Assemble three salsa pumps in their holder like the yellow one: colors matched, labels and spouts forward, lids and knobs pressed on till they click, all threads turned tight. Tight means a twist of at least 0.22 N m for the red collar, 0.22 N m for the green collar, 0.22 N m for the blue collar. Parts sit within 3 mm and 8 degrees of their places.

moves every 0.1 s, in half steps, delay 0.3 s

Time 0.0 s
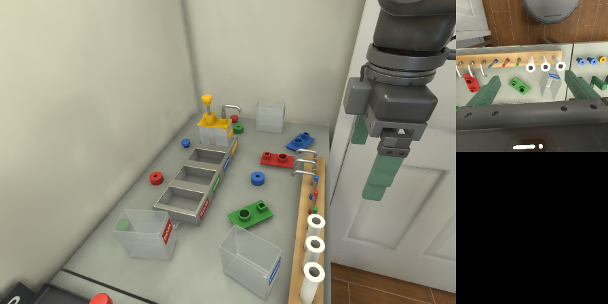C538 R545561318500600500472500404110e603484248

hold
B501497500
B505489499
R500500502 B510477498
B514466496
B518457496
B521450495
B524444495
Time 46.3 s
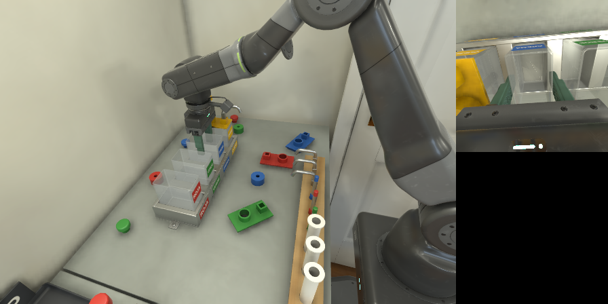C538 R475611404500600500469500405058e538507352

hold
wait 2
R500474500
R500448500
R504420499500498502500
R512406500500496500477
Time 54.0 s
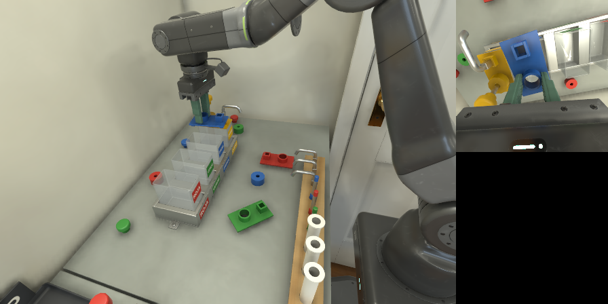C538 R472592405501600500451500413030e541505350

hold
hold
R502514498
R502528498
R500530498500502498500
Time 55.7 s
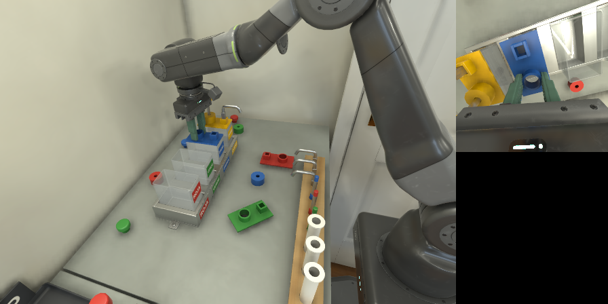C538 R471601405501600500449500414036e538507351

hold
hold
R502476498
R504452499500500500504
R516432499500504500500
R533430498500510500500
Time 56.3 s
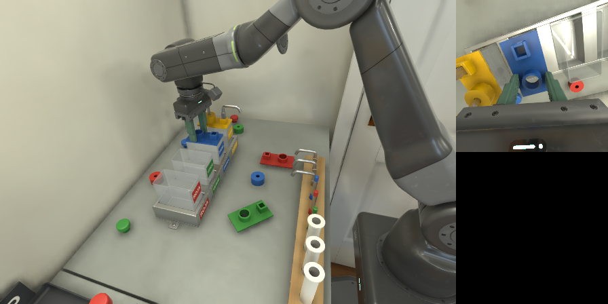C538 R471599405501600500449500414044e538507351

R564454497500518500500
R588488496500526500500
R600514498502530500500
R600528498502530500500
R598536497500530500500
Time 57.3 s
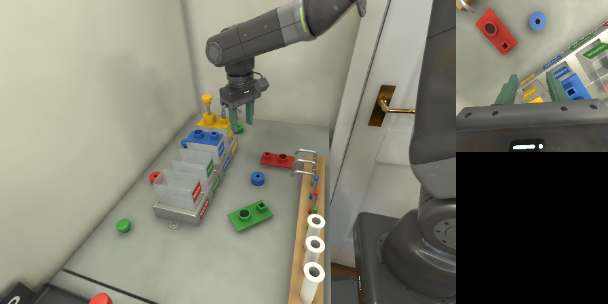C538 R509597404500600500419500441048e563492345

R588554498500526500500
R578554496500524500500
R553548497502516500500
R529540497500508498500
R513522498500504498500
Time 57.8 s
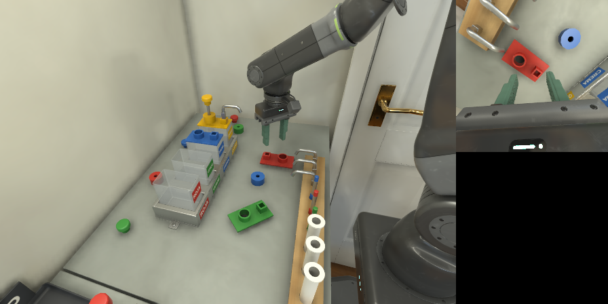C538 R534613403500600500407500464048e570490346

R504508499
hold
hold
R500512498
R500526498500500502500
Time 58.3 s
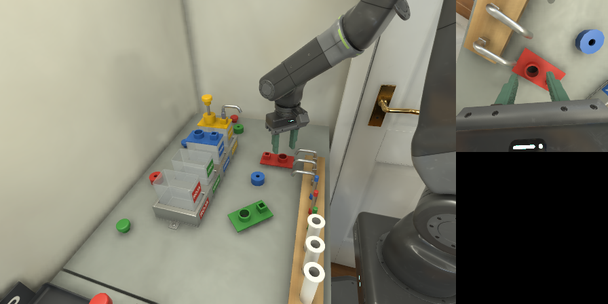C538 R536617403501600500406501467048e569491348

R500536498
R500538500
R500534498
R500522498
R500510498
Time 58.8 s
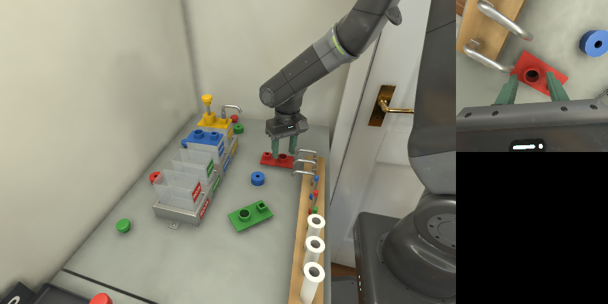C538 R536625403500600500406500467048e565494352

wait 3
R502500498500500500467
hold
hold
R500498498
hold
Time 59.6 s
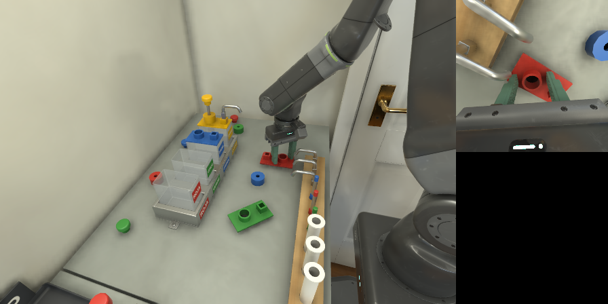C538 R536627403500600500406500467048e563495354

hold
R498496500
R496492499
R494488501
R494484501
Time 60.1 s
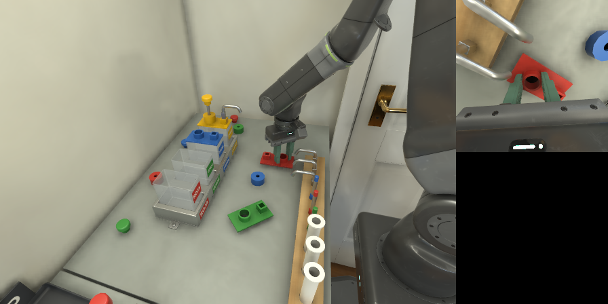C538 R536627403500600500406500467030e563495354

R496472499
R498456498
R500436498
R500412498
R491402492500486500500
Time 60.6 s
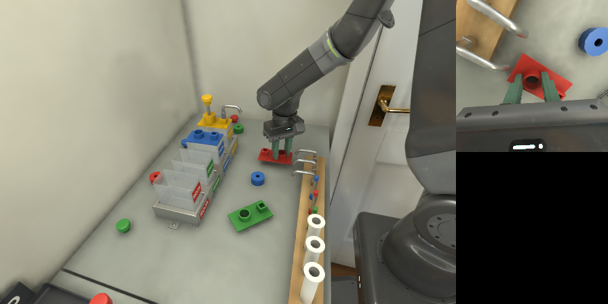C538 R535619403500600500406500467030e566493350

R473408481500466500500
R454432473500448500500
R445460470500436500500
R441480467500430500500
R439488465500430500500
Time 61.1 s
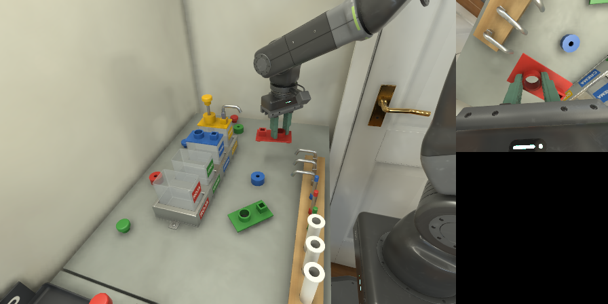C538 R529599400500600500416500446030e575488339

R439490465500430502500
R441490465500430502500
R441488467500430500500
R441490467500430500500
R441490467500430502500
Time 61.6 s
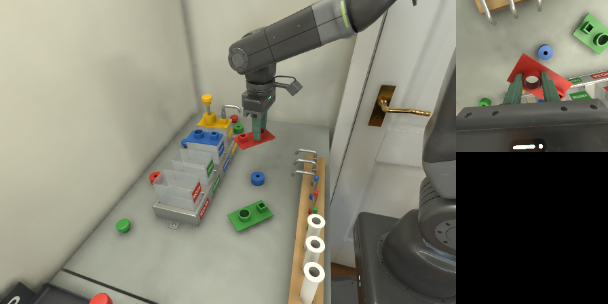C538 R513595392500600500466500406030e570488337

R441490465500430502500
R441488465500430500500
R441490465500430500500
R441490465500430500500
R441490465500430502500
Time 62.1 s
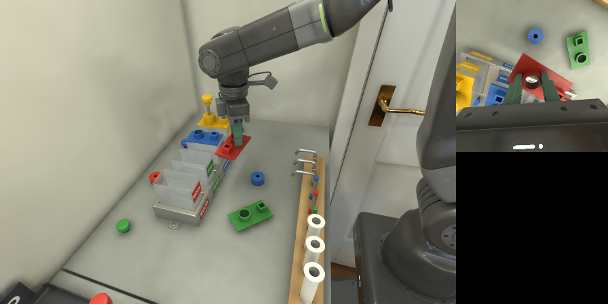C538 R497592383500600500530500405030e563490335

R441490467500430502500
R443490467500430500500
R443490465500430500500
R443490465500430500500
R443490465500430500500
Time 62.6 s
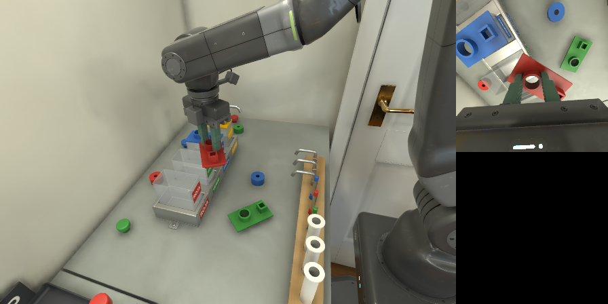C538 R480590374500600500582500443030e554494334

R443490467500430500500
R443498467500430502500
R443510467498432502500
R454522473500444500500
R473534483500466500500
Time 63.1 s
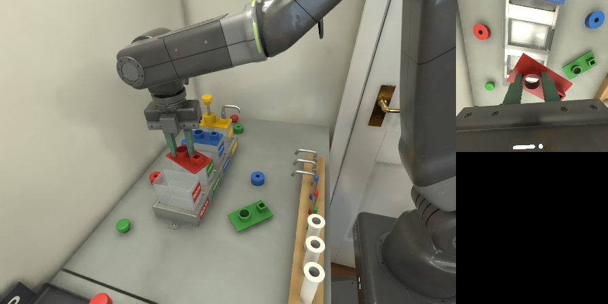C538 R464588365501600500600499505030e544498331

R489530492500484502500
R498514498
hold
hold
hold
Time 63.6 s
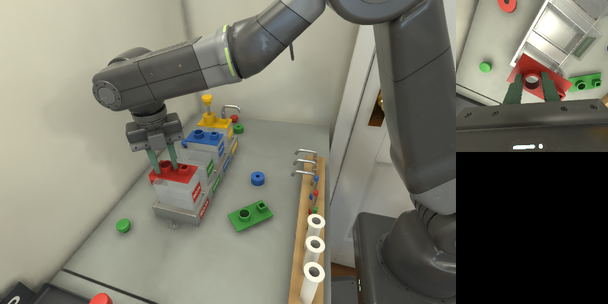C538 R457595361500600500594500534030e537502331

hold
hold
R504498503
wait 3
R502514500
R502528500
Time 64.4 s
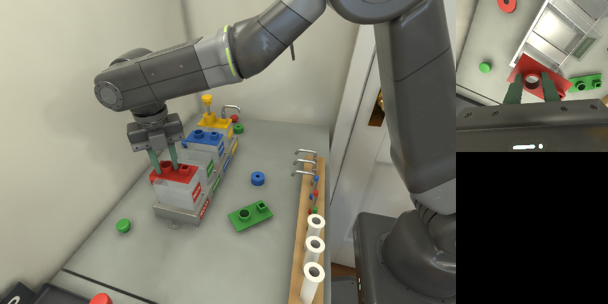C538 R457595362500600500594500534030e538502331

R502532500
R502524500
R502522498
R502524498
R502526500
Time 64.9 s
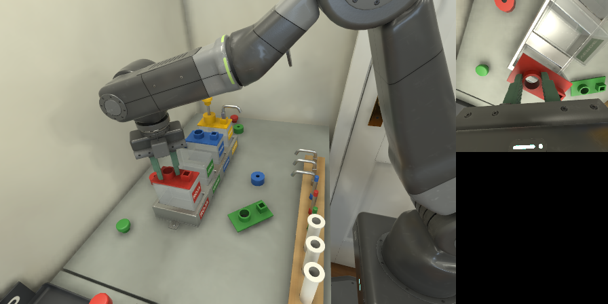C538 R457601362500600500594500534030e536504331

R502526500500500498500
hold
hold
R502512500
R502502500500500500514
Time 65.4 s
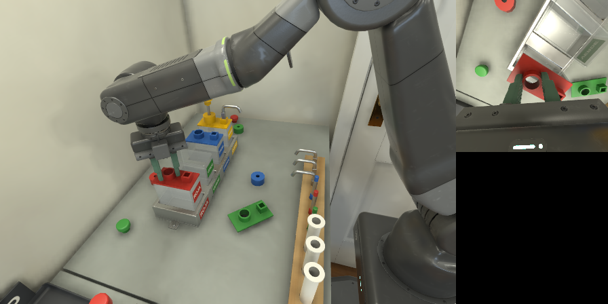C538 R457601362500600500594500534030e535504331

R502500500
hold
hold
hold
hold
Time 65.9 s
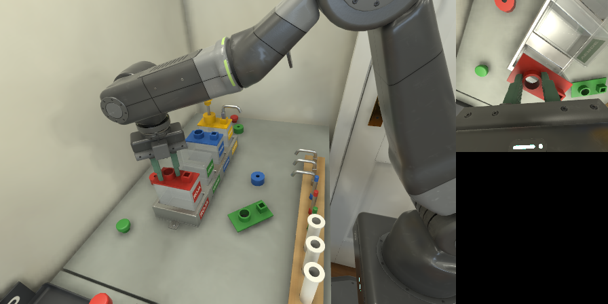C538 R457601362500600500594500534044e536504331

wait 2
R504478499
R504456499
R513432496500504500500
R528428493500510500504
R556450484500518500500
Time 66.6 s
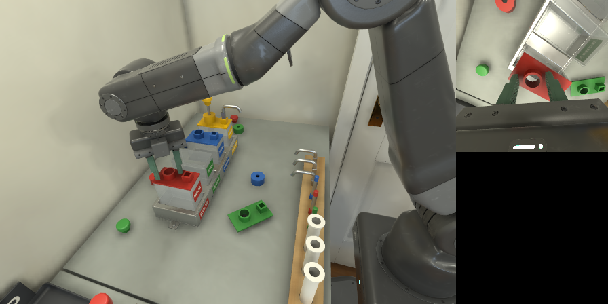C538 R457595362500600500594500534044e537502331

R582484476500526500500
R592512474500530500500
R592528474500530498500
R588542475498530498500
R584552476498528500500
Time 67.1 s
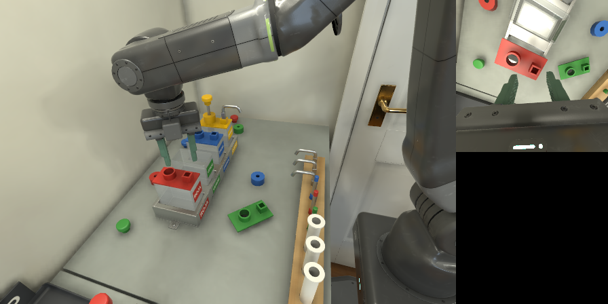C538 R475589356500600501599500513048e553493327

R579562478500524500500
R573570479500522500500
R562574481500520500500
R553574485500518500500
R536562490500512500500
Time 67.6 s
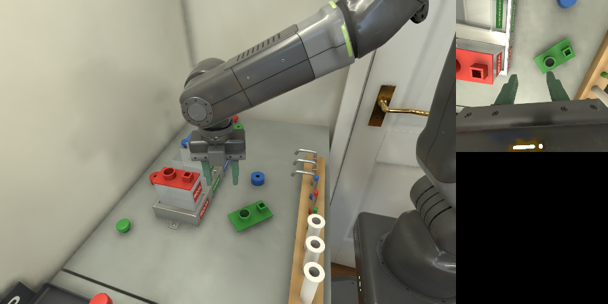C538 R496605350500600500599500489048e564489325

R521544496500506500500
R509522497
hold
hold
hold
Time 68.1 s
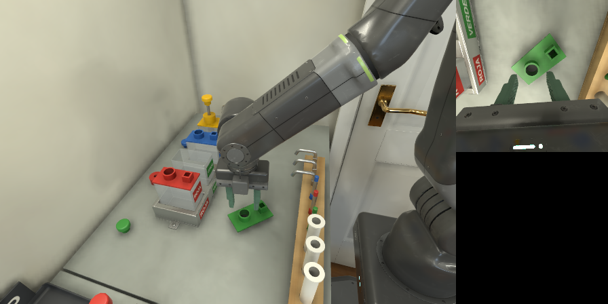C538 R503617348500600500598500482048e561490325

R500514502
R500528502500502500500
R500538502
R502538502
R502532500
R502522500
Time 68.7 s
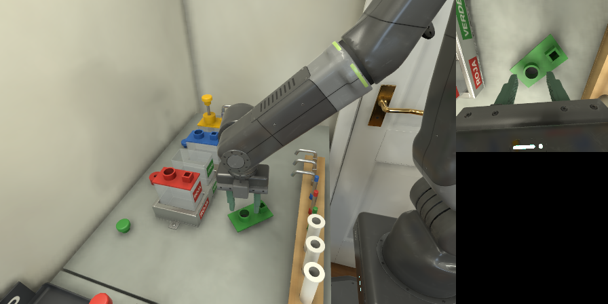C538 R502621348500600500598500481048e556492325

R500510500
hold
hold
hold
R502500498500500500467
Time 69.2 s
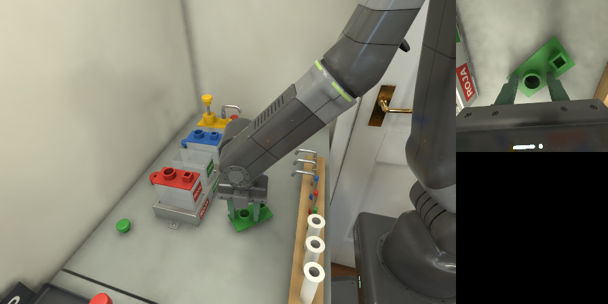C538 R502627349500600500598500481048e552494326

hold
hold
hold
hold
hold
R502488500
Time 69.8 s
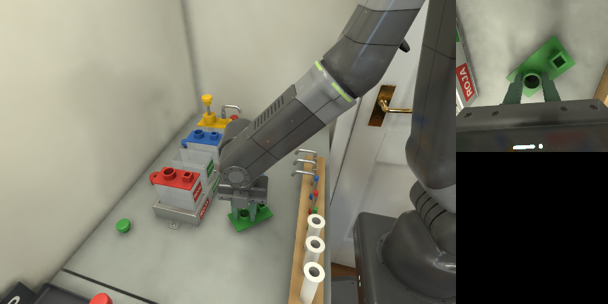C538 R502627349500600500598500481031e552494326

R502466500
R500438502
R497414504500502500500
R488404512500508500500
R473406526500516500500
R458414539500524500500
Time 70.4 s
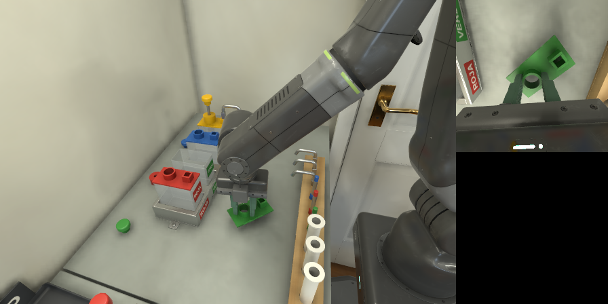C538 R502618349500600500598500481030e561490325

R446426549500530500500
R441434554500534500500
R441440554500534500500
R446452549500532500500
R451470544500528500500
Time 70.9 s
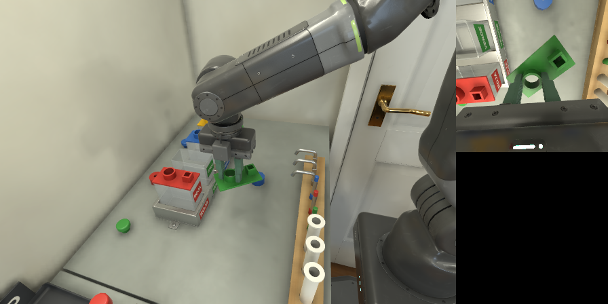C538 R492595358500600500592500462030e564489327

R451490544502528500500
R446506549502532500500
R441516554500536500500
R441522556500536500500
R451526546500528500500
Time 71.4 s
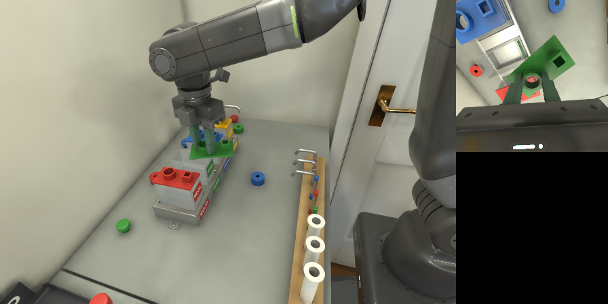C538 R477587371500600500577500437030e552495333

R468530531502518502500
R483524515502510502500
R495512503
hold
hold
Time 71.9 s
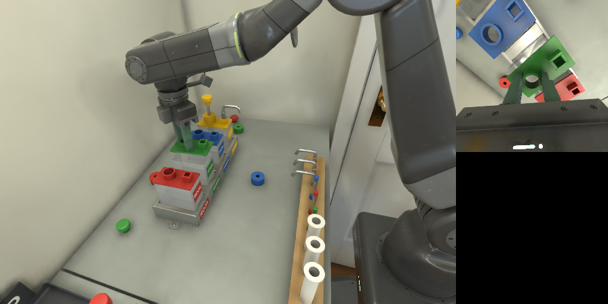C538 R465594383500600500559500419030e539503340

hold
hold
R500512500500502500500
R498526498
R500530498
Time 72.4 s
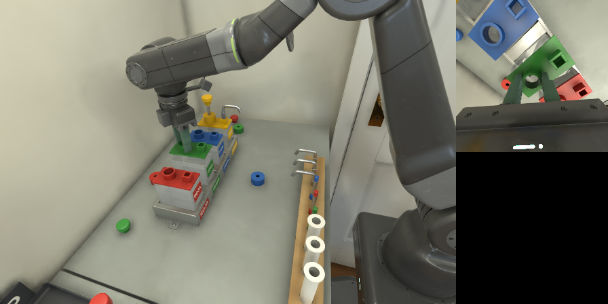C538 R464595384500600500558500419030e539503340

R502524498
R502522498
R502524498
R502524500
hold
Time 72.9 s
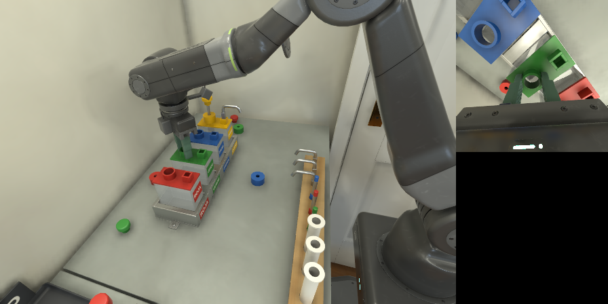C538 R464601383500600500558500418030e537504341

hold
R502512500
R502500498498500500513
R502498498
hold
R502498498500500500500
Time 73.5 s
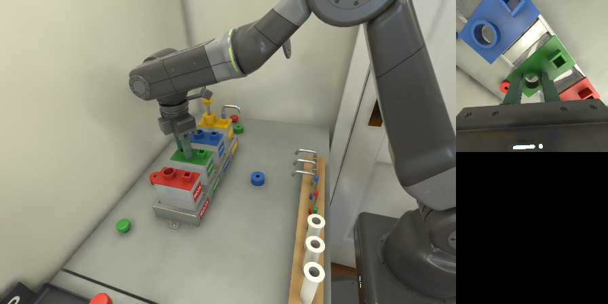C538 R464601384500600500558500418030e537505341

hold
hold
hold
R502474500
R505446497500500500497
R515424482500506500500
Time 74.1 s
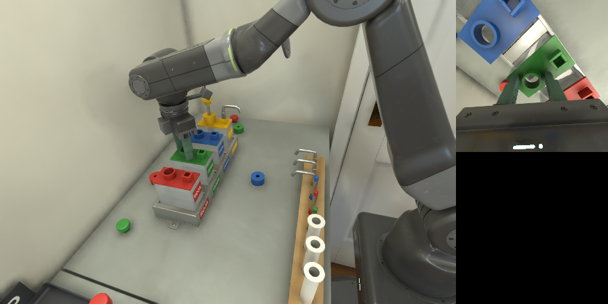C538 R464601383500600500558500418043e537504341

R529420465500512500500
R548444439500518500500
R563478422500524500500
R569498411500528500500
R571502409500528498500
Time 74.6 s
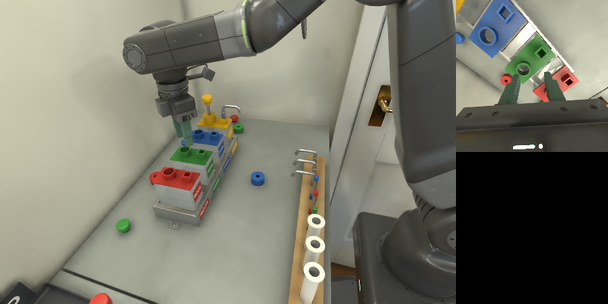C538 R471584374500600500549500413040e548497335

R571504409500528498500
R571504411500528500500
R571504411498530500500
R573504412498530500500
R571504411500528500500
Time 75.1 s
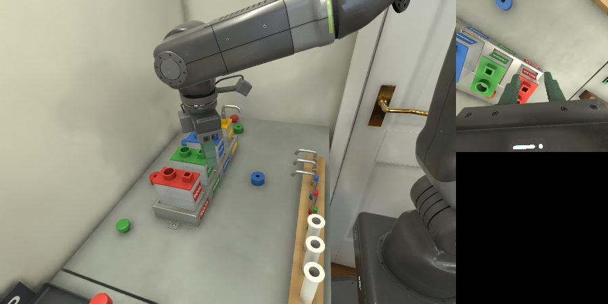C538 R488585352500600501527501404040e567488324

R571504411500528500500
R571504411498528500500
R571504411498528500500
R569504411498528500500
R569506409498528500500
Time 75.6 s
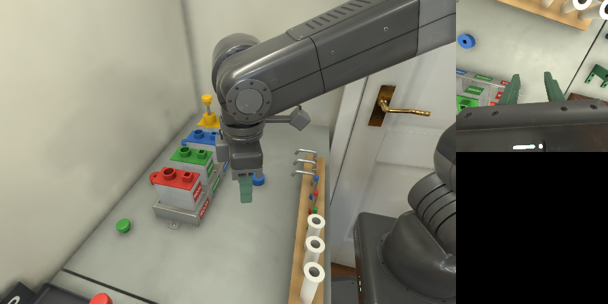C538 R506586328500600501500501400040e588484319

R569508411498528500500
R564512416498526498500
R548522439498520498500
R527528462498512500500
R511520484498506500500
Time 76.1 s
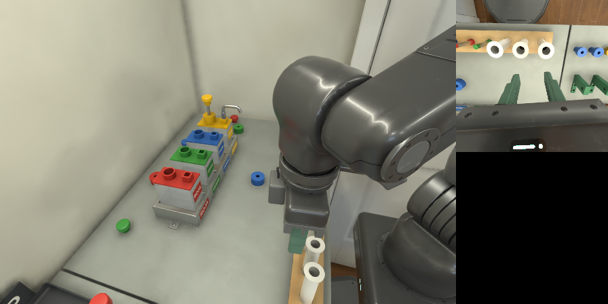C538 R526589303500600501473501404040e602484323

R503506494
hold
hold
hold
hold
R498502502
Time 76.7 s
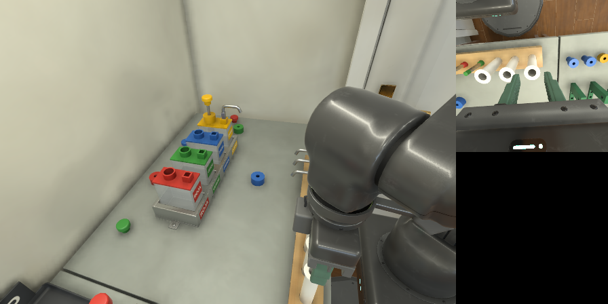C538 R528593299500600500469500405040e602484323

R496502501
R498500500
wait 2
R500516502
R500532502502500500500
R500534502
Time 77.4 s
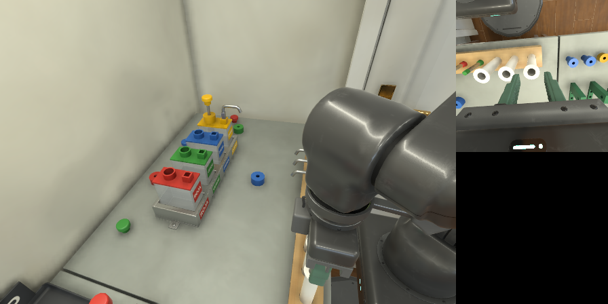C538 R528593299500600500469500405040e602484323

R500526500
R502514502
hold
hold
R500500500
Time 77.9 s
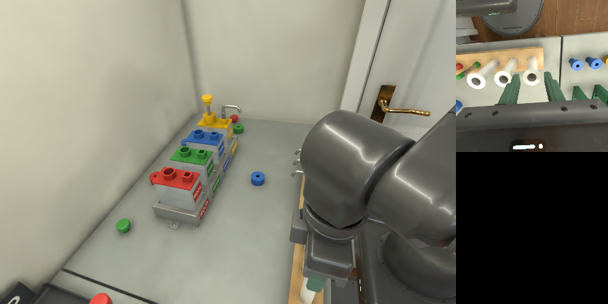C538 R528600299500600501469501405040e597484320

R500500500500500502486
hold
hold
hold
hold
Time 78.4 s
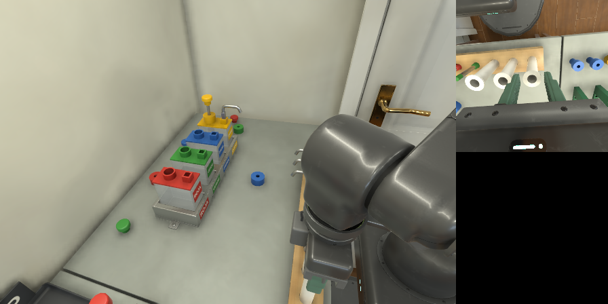C538 R528600299499600501469500405040e598484321

hold
R500496500500500500494
R500478500
R500454502
R498426502
R495408507
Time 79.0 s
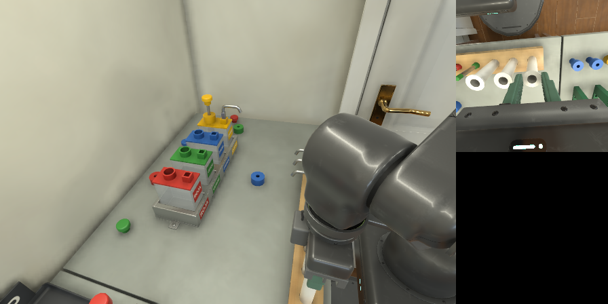C538 R528598299500600501469500405031e599484321

R478408522
R456422539
R436446551500500498500
R426464562
R421472567
